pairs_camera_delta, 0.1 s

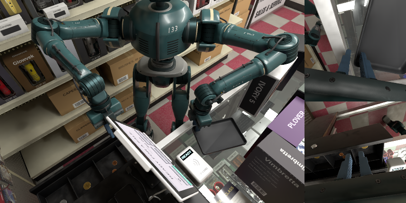R -137 112 737, 22 78 59, 79 -50 36, 17. L 191 105 867, 3 62 78, 24 76 -61, 22. Camera 753, -4 -62 -79

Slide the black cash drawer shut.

R: position x=-51 y=+0 z=+8 rotation rx=-2.9 ry=+1.8 rz=-1.3 grip=-3 | L: position x=-1 y=-1 z=-2 rotation rx=+0.0 ry=+0.0 rz=-0.1 grip=+8
